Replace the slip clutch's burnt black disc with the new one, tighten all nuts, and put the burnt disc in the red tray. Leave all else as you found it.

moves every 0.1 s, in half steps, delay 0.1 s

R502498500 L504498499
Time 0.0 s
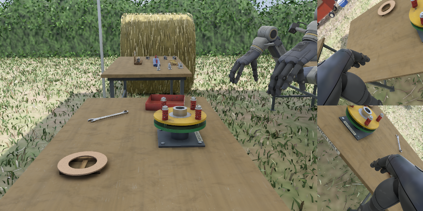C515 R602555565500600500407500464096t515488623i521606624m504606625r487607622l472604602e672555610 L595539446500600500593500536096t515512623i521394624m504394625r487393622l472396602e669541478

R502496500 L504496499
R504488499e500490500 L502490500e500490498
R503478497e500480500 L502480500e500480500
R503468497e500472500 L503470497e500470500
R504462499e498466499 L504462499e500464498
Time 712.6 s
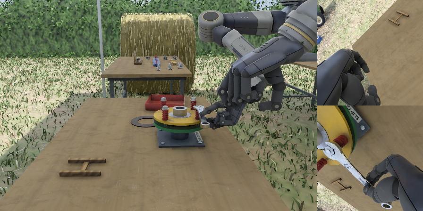C515 R537564459402512483511599509002t515540624i520556626m506557626r490537559l479538555e551495518 L542532369500600501599500486017t517476606i517431608m507456574r490460566l479461559e639474332

hold
hold
Rt504514494i501492497m498489494
Rt506521490m498488493
hold
Rt505520491m501491495
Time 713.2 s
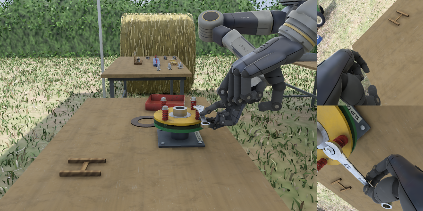C515 R537564459402512483511599509000t516541623i522557626m504555624r490537559l479538555e551495518 L542532369500600501599500486017t517476606i517431608m507456574r490460566l479461559e639473332

Ri499491496
Rt504519491m501490495
hold
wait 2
R489498505500516500500
R474498504500530500500
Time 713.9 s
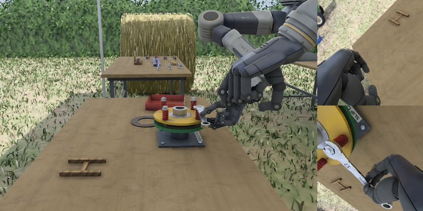C515 R537564459402512485511599509000t516541623i522557625m505556624r490537559l479538555e551495518 L542532369500600501599500486017t517476606i517431608m507456574r490460566l479461559e639473332

R468500506500534500500
R469500508500534500500
R469500510500536500500
R470500511500536500500
R470498513500536500500
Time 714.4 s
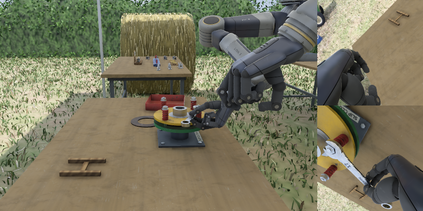C515 R528564460402513516514599505000t516541623i522557625m504556624r490537559l479538555e551499513 L542532369500600501599500486017t517476606i517431608m507456574r490460566l479461559e639473332

R471498515500536500500e501508479
R472500519498536500500e502506481
R472500521499534502500
R475500523500534500500
R475498525500536500500
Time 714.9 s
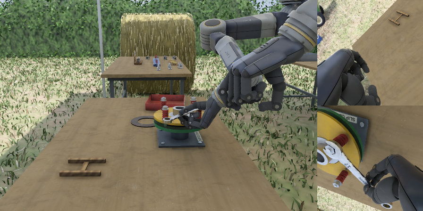C515 R520564464412512546514599500000t515541623i522557625m504556624r490537559l479538555e551502508 L542532369500600501599500486017t517476606i517431608m507456574r490460566l479461559e639473332

R474498529500536500500
R475498531500536502500
R477500534500536502500
R481500533500532500500
R488498526500520500500
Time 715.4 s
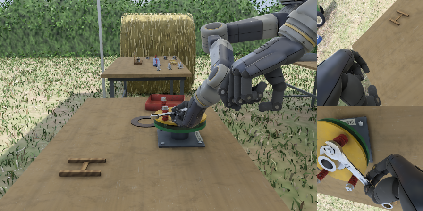C515 R514564471432513572514599496000t515541623i522557625m504556624r490537559l479538555e552505504 L542532369500600501599500486017t517476606i517431608m507456574r490460566l479461559e639473332

R496498517
hold
hold
R506498507502494501500
R512498499502486500500
R510500500500488500500
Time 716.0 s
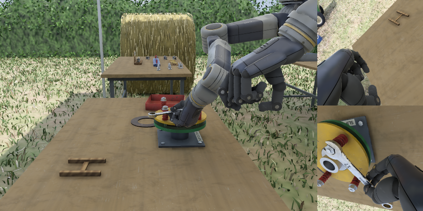C515 R514564471434512574513599496000t515541623i522557625m504556624r490537559l479538555e552505503 L542532369500600501599500486017t517476606i517431608m507456574r490460566l479461559e639473332

hold
R507498502 L504498501
hold
Rt500499501i499494498m499498501
Rt499492503i498491497m499497501
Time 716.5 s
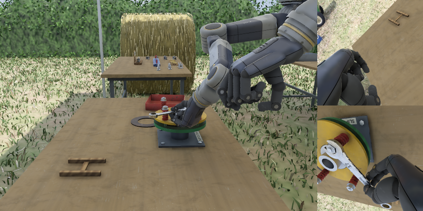C515 R514564471430512570514599496000t515541623i522557625m504556625r490537559l479538555e552505504 L542532369500600501599500486017t517476606i517431608m507456574r490460566l479461559e639473332

Rt499492503i498491498m499495501
Rt499493503i498491498
Rt500499501i499491497m501500500
Rt501506498i500493497m501502499
Rt502509496i502499499m501503499
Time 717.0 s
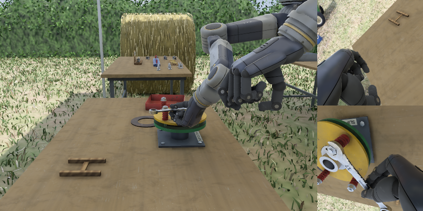C515 R515564471430512571514599496005t514530627i519549624m503551626r490537559l479538555e552505504 L542532369500600501599500486017t517476606i517431608m507456574r490460566l479461559e639473332

Rt500508495i502504500m500502500
Rt501511494i503506501
Rt501514493i503503500
Rt501513496i501498499
Rt501510499i498492497m500497498
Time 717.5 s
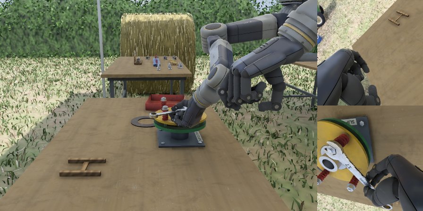C515 R515564471430512571514599496002t515540621i523557625m504556626r490537559l479538555e552505504 L542532369500600501599500486017t517476606i517431608m507456574r490460566l479461559e639473332

hold
Rt502508498m500496498
R504498501500498500500m501494497
R502496500t503508498m501491496
R494496491500498500500m501488495
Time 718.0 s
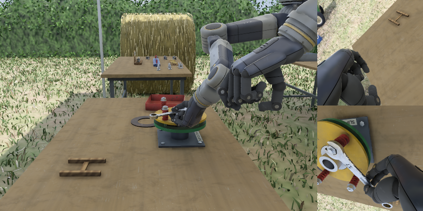C515 R515564471430512570514599496001t515542623i522558625m504557626r490537559l479538555e552505504 L542532369500600501599500486017t517476606i517431608m507456574r490460566l479461559e639473332

R487496482
R482498478t502509497i499493498m500488494
R483498480
R491498490e501492485
hold
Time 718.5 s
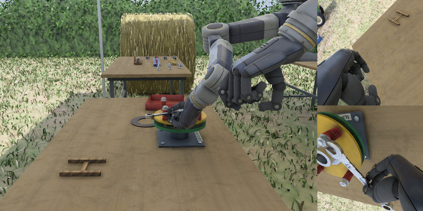C515 R511563466429512570514599497000t516540624i522557625m503554625r490537559l479538555e552505499 L542532369500600501599500486017t517476606i517431608m507456574r490460566l479461559e639473332

Rt499510496m501504501
R502498501t496511496m501510503
Rt494510496m502512504
R502496500t495508497i499491497m503508503
R497480495t498507498m502499500
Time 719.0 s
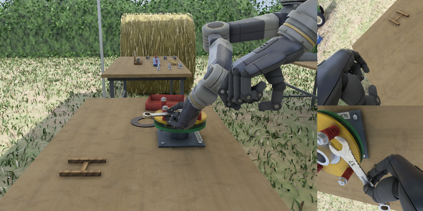C515 R511563466429512570514599497002t515543623i522559626m504561627r490537559l479538555e552504498 L542532369500600501599500486017t517476606i517431608m507456574r490460566l479461559e639473332

R493460487t502505499m500494499
R497448472
R506448457500498500500
R517454451502488500500
R526466453504478499500
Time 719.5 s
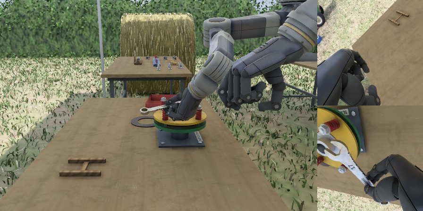C515 R510553459429513569514599496001t514542624i522557626m506560628r490537559l479538555e552500494 L542532369500600501599500486017t517476606i517431608m507456574r490460566l479461559e639474332

R533484465506468499500
R536500479508460498500e497488505
R534508486508458498500
R534508486508458498500
R534510486508458500500
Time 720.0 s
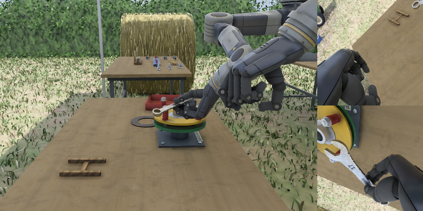C515 R517550448411511544515599507001t514542624i522557626m506560628r490537559l479538555e552496493 L542532369500600501599500486017t517476606i517431608m507456574r490460566l479461559e639474332

R534510486508458500500
R534510486509458502500
R534508488509458502500
R534508488509458502500e498482507
R532510486507458504500
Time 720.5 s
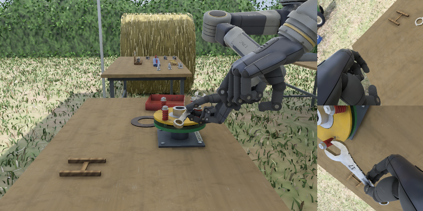C515 R525553442400508505509598520001t514542624i522557626m506560628r490537559l479538555e551495497 L542532369500600501599500486017t517476606i517431608m507456574r490460566l479461559e639474332

R530514487507458504500
R530522487507460504500
R528542487505462503500
R522564490504468499500
R513576495504480493500
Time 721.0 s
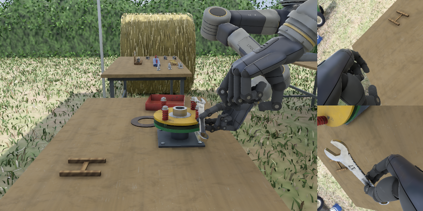C515 R533559436406505467495596527001t514542624i522557626m506560628r490537559l479538555e551493498 L542532369500600501599500486017t517476606i517431608m507456574r490460566l479461559e639474332

R506578499505494486500
R500568502508500473500e501518506
R501552504511500460500e498498517
R499534502511500454500e495486524
R499526502511500452500
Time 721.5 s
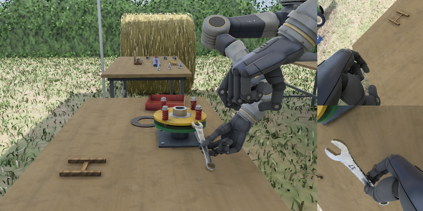C515 R535580435412525460512594533001t514542624i522557626m506560628r490537559l479538555e551499500 L542532369500600501599500486017t517476606i517431608m507456574r490460566l479461559e639474332

R498522500511500452500
R498520500510500450500
R496520501509500451500
R498520500506500457500
R500512502504500474500
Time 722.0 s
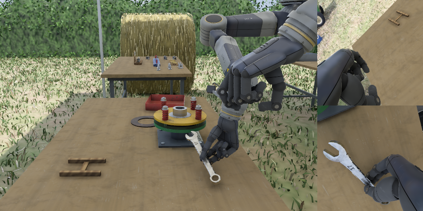C515 R535588435433566465552575541001t514542624i522557626m506560628r490537559l479538555e551499505 L542532369500600501599500486017t517476606i517431608m507456574r490460566l479461559e639474332

R503502503
hold
hold
R502500501491500496500
R501502504483502490500
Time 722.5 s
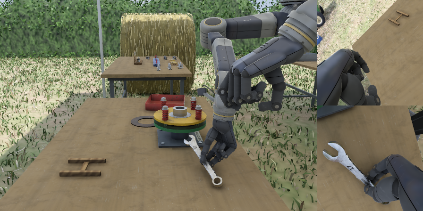C515 R535590435441574466560568542001t514542624i522557626m506560628r490537559l479538555e551501506 L542532369500600501599500486017t517476606i517431608m507456574r490460566l479461559e639474332

R499504506481502488500
R501504506479502491500e504512540
R503506503480502493500
R503510503484500492500
R502514501491500496500
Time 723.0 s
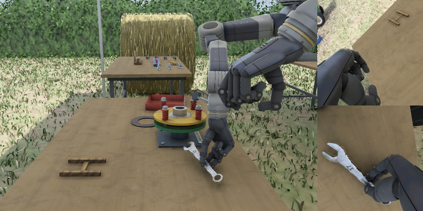C515 R535591435447571454567568529001t514542624i522557626m506560628r490537559l479538555e552505517 L542532369500600501599500486017t517476606i517431608m507456574r490460566l479461559e639474332

R500516502496500499500
hold
hold
R503498503
hold
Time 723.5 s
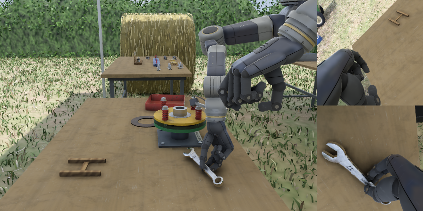C515 R535594435449570450569568525001t514542624i522557626m506560628r490537559l479538555e553508519 L542532369500600501599500486017t517476606i517431608m507456574r490460566l479461559e639474332

R500498502502500500500
R498498500507500488500
R496498499510500475500
R496498499511500469500
R496498499511500470500
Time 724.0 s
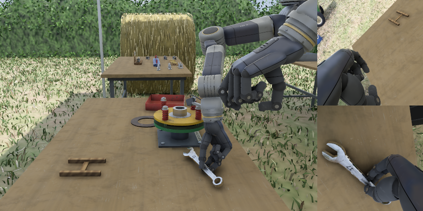C515 R534595435456577454575560528001t514542624i522557626m506560628r490537559l479538555e553509516 L542532369500600501599500486017t517476606i517431608m507456574r490460566l479461559e639474332

R500496500506500482500
R502496500
hold
hold
Rt502490501i499501500m498499498
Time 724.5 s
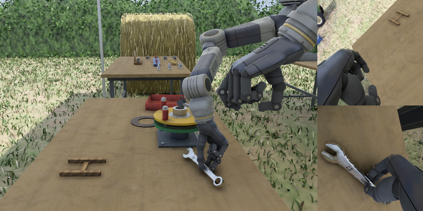C515 R534595435468584457583547531001t514542624i522557626m506560628r490537559l479538555e553511512 L542532369500600501599500486017t517476606i517431608m507456574r490460566l479461559e639474332

Rt504486500i498502499m497502498
Rt506487500i498503500m497503498
R501500504t500489500i498502499m499500498
Rt497497500i501500500m501498499
Rt496501500i501499500
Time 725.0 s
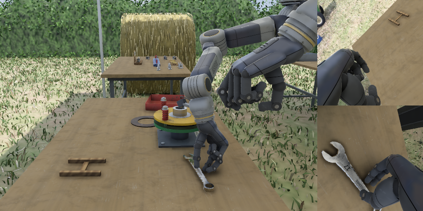C515 R534595435468584457582547531018t519527624i519560625m502561625r490537559l479538555e553511512 L542532369500600501599500486017t517476606i517431608m507456574r490460566l479461559e639474332

Rt498503500m501499501
Ri501499500
hold
R502498501i500499500
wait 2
R512488514e497488513
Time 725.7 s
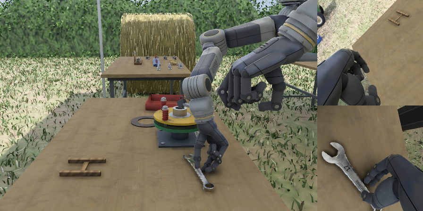C515 R534595435468584457582547531015t515529624i521558625m504559626r490537559l479538555e553511512 L542532369500600501599500486017t517476606i517431608m507456574r490460566l479461559e639474332

R521472526e495478530
R519448526e494468534
R515432519e495462530
R512432514e495464524
R509446512
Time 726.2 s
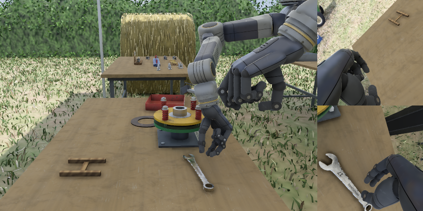C515 R538583440467584457582548531015t515529624i521558625m504559626r490537559l479538555e552504519 L542532369500600501599500486017t517476606i517431608m507456574r490460566l479461559e639473332

R506470509
hold
hold
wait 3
Rt500499501i500503501m500499499
Rt500491502i500514503m500493494
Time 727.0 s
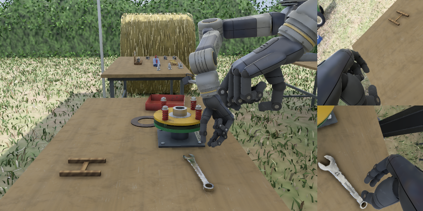C515 R539577441468584457582547531015t515529624i521558625m504559626r490537559l479538555e552500522 L542532369500600501599500486017t517476606i517431608m507456574r490460566l479461559e639474332

Rt500476502i498531503m501483475r500501501l500500501
Rt500466499i496539498m502485459r500501503l500501502
Rt501470497i495531495m502495461r500502506l500501503
Rt500482496m501501479l501500502
Rm500501493l501500502
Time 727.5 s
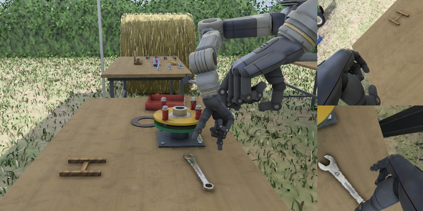C515 R539577441468584457582547531065t515492624i516601625m506542580r490539563l479539557e552500522 L542532369500600501599500486017t517476606i517431608m507456574r490460566l479461559e639474332

Rm500501497
Rt500499500r500501501
Rl500501501
R502496500501512498500t500513502i499493502m500500499
R500490498505538495500t500516501i499489502
R499486496506558492500i500489501e498490492
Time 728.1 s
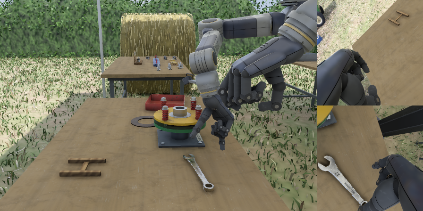C515 R539577441467585459584546528068t515491624i515604624m506544575r491540566l479539559e552500522 L542532369500600501599500486017t517476606i517431608m507456574r490460566l479461559e639474332

R497486497508568490500t500508496i500489496e499490494
R495484497505572488500t501510490i500490491e499494496
R495484497503574487500t501511484i501487483e499490502
R493484496501574485500t500508486i501489486e499490504
R493484498501574485500t500510492i501490492e500494508
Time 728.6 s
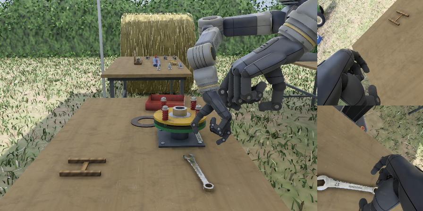C515 R537574440459591489589537474035t516513614i515581615m506544574r490540566l479539559e551497521 L542532369500600501599500486017t517476606i517431608m507456574r490460566l479461559e639474332

R493482498499574486500t501510497i501491498e501490512
R493484498495574487500t501505499i501495500e502490516
R494488499493574487500i500496500
R494492501493574487500i500498500
R492496502491574490500t500501500e506490523
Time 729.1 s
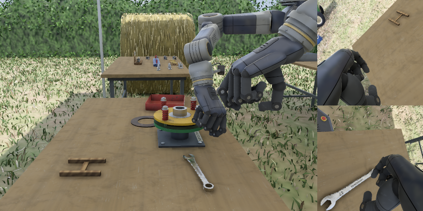C515 R535570440473596511554525420018t517523606i517569608m506544574r490540566l479539559e552495525 L542532369500600501599500486017t517476606i517431608m507456574r490460566l479461559e639474332

R492502500490572492500t500499500e503482520
R494510499486572493500t500503499i501495498m500500499r500500499l500500499e502482516 Le498508499
R494514501486574493500t500501500i500499500m500500501r499500500l500499500e503482514
R495514503486574495500t500505499i500497499m500500499r500500499l500500499e503496512 Le498498499
R497522503485572497500t500501501i499502501m500500501r500500501l500500501e509550518
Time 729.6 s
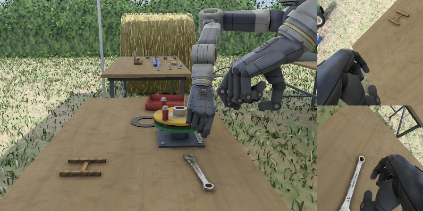C515 R533571440491599514490513401015t517525606i518565607m506543574r490540565l479539559e553490530 L542532369500600501599500486017t517476606i517431608m507456574r490460566l479461559e639474332

R496520501484572500500i500502501e513576519
R493520504486574501500
R493520504487574505500
R494520501487574507500
R496524501487574507500e516574471
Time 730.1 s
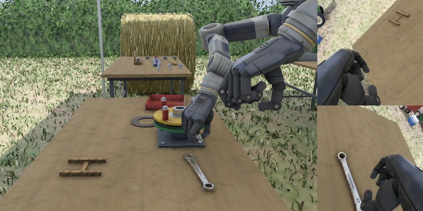C515 R531578440498600504429501430015t517526607i517568608m506543575r490540566l479539560e556507533 L542532370500600501599500486017t517476606i517431608m507456574r490460566l479461559e639474332

R496534501488572509500e516570457
R496548501492560510500e517564453
R499558502496536507500e516550465
R500552502499514502500e512530481
R502528501
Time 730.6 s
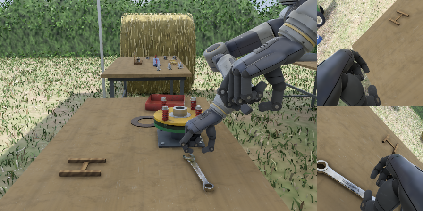C515 R530589440491600498403491479015t517526607i517568608m506543575r490540566l479539560e561525524 L542532369500600501599500486017t517476606i517431608m507456574r490460566l479461559e639474332

hold
hold
hold
R502516501
R502532501500502502500
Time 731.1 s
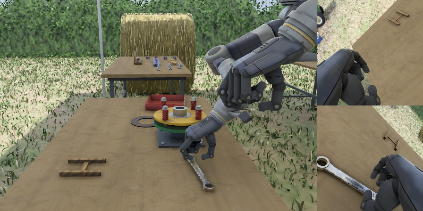C515 R530593440491600498402491481015t517526607i517568608m506543575r490540566l479539560e562527523 L542532369500600501599500486017t517476606i517431608m507456574r490460566l479461559e639474332

R502532501
R502526501
R500520502
R502516501
R502508501
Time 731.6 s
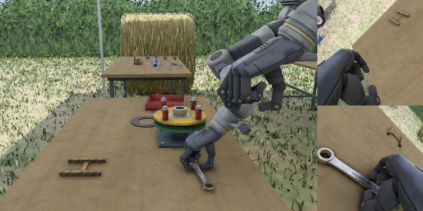C515 R530601440490600499402490481015t517526607i517568608m506543575r490540566l479539560e564531522 L542532369500600501599500486017t517476606i517431608m507456574r490460566l479461559e639474332

Rt501500500
hold
hold
Rt501504501i500495500
hold
Ri501495500
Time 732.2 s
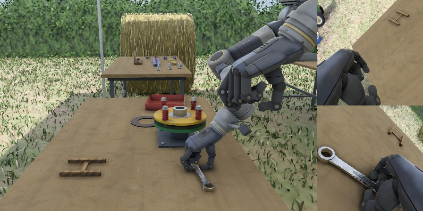C515 R530601439490600498402490481011t517528606i517565608m506543575r490540566l479539560e564531522 L542532369500600501599500486017t517476606i517431608m507456574r490460566l479461559e639474332

Rt501502501i501495500
Rt501502501i501495500
Rt501502500i500500499
Rt500499500i500498499m500500499
Rt500502499i500496498m500500498r500500498l500500498
Rt501504498i501493497m500500497r500500497l501500497
Rt501505498m500500497r500500497
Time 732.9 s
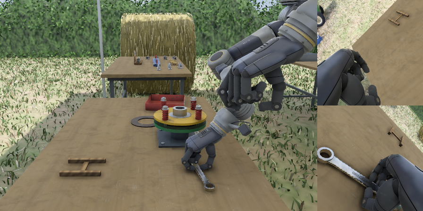C515 R530601439490600498402490481006t517531606i518560608m506543574r490540566l479539559e564531521 L542532369500600501599500486017t517476606i517431608m507456574r490460566l479461559e639474332

Rt500504499i501494498m500500497r500500497l501501497
Rt500502499i501495498m500500497r500500497
R501498504m500500497r500500497l500500498e496494499
Rt500502499m500500497r500501498l500501498
R502496501
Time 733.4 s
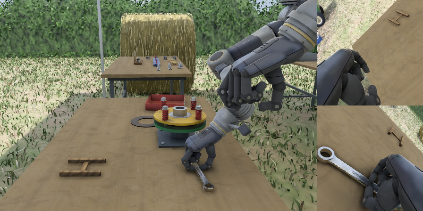C515 R530601440490600498402490481004t518533606i518560608m506544569r490540561l479540555e564531522 L542532369500600501599500486017t517476606i517431608m507456574r490460566l479461559e639474332

R502492501
R502486501
R500480502
R500478502
R502474501
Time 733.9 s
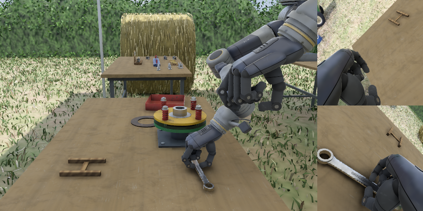C515 R530599440490600499402490481004t518533606i518560608m506544567r491541560l479541554e563530522 L542532369500600501599500486017t517476606i517431608m507456574r490460566l479461559e639474332

R502478501t500503498i501493497r499501499
Rm500501499r499501498l500500499
Rt499504497i501492496m500501498
hold
Rt500505497m500500498r500501498l500501498
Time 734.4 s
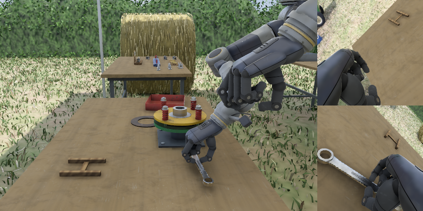C515 R530595440490600499402490481005t518533606i518560609m506544566r490542558l478541553e563529523 L542532369500600501599500486017t517476606i517431608m507456574r490460566l479461559e639474332

hold
R502492501
R502470501e490484502
R500444502e485472506
R500422502e483468508
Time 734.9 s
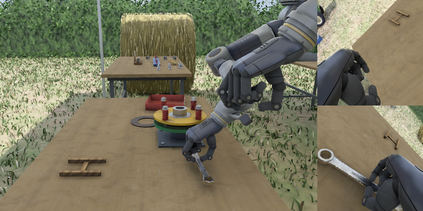C515 R530593440490600498402490481005t518533606i518560608m506544564r490543556l478542551e562528523 L542532369500600501599500486017t517476606i517431608m507456574r490460566l479461559e639474332

R503408503m500501499r500501499e481462507
R503404503e481460505
R500404502e483458504
R500404508500496498500e486456510
R500406518500490498500e490454525
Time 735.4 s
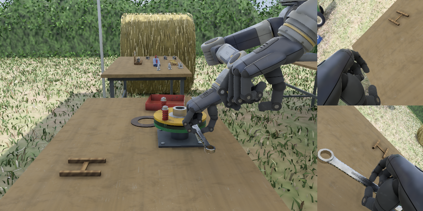C515 R530569440490599498402490481005t518533606i518560608m506545563r490543556l478542551e557517525 L542532369500600501599500486017t517476606i517431608m507456574r490460566l479461559e639474332

R497412538500480500500e501456553
R495422555500470500500e516460581
R495442557500468500500e525468586
R495460548500472500500e527480570
R498478527500484500500e516486541
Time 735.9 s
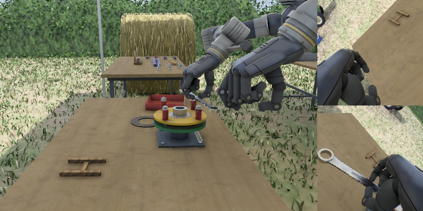C515 R529547450491600497408491461005t518533606i518560608m506545563r490543556l478542551e559506541 L542532369500600501599500486017t517476606i517431608m507456574r490460566l479461559e639474332

R500492508
hold
hold
Rt499505497
hold
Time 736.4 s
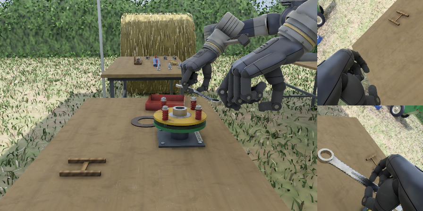C515 R528544453491600496411491455005t518533606i518560608m506545563r490543556l478542551e561504546 L542532369500600501599500486017t517476606i517431608m507456574r490460566l479461559e639474332

R503500503
hold
R502500501
hold
hold
hold
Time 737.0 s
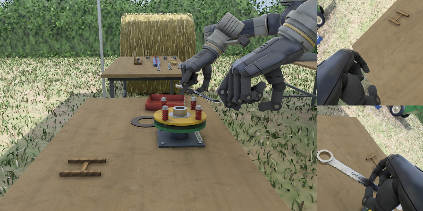C515 R528544453492600496411491455005t517533606i518560609m506545563r490543556l478542551e561504546 L542532369500600501599500486017t517476606i517431608m507456574r490460566l479461559e639474332

hold
Le495526495
Le496548491
Le494542493
hold
hold
